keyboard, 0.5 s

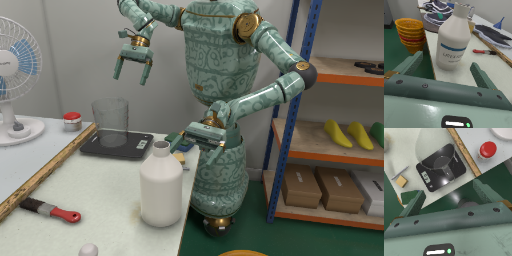R -217 282 996, -24 86 -46, -89 -1 45, 110. L 10 386 631, -47 25 -84, -87 1 49, 110. Camera 495, 2 43 90, 100 -4 0

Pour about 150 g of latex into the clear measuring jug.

L> a20 f17 s22
